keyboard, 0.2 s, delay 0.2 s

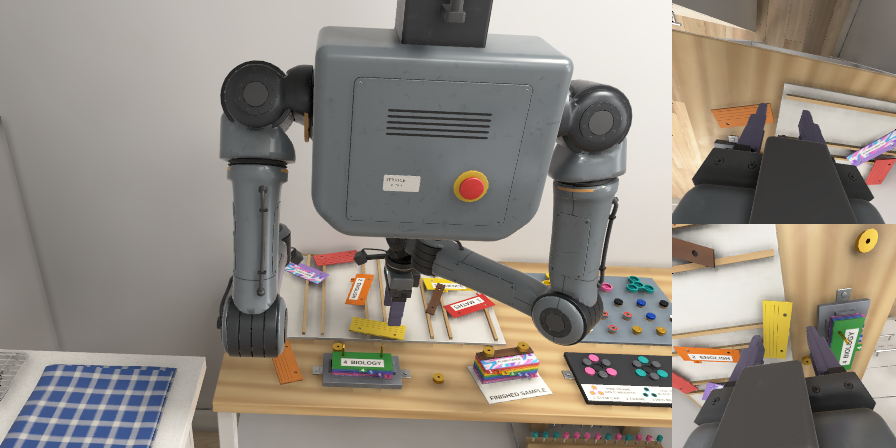R 168 843 1057, -4 100 0, 5 0 -100, 62. L -140 843 1052, 0 100 0, 0 0 100, 47. Base. Camera 1692, 2 51 86, 100 -5 0

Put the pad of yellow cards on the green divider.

R> d37 w42 q1 j1 L> d29 f3 w3 e1
